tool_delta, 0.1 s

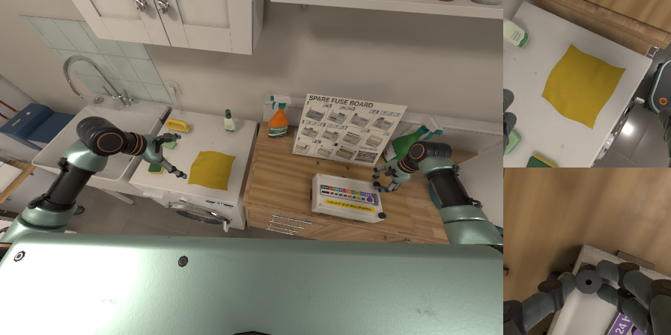R 541 662 292, -1 100 0, 23 0 -97, 17, tips 0 -18 146, 12 16 146, -12 16 146. L -259 502 327, 33 88 34, 29 25 -92, 126, tips 0 75 145, 12 -74 147, -12 -74 147. Base. Camera 760, 0 87 49, 100 0 0

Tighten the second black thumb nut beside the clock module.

R498500500500500443506t500497500i500504500m500504500 L500500500500500500500 B500500500
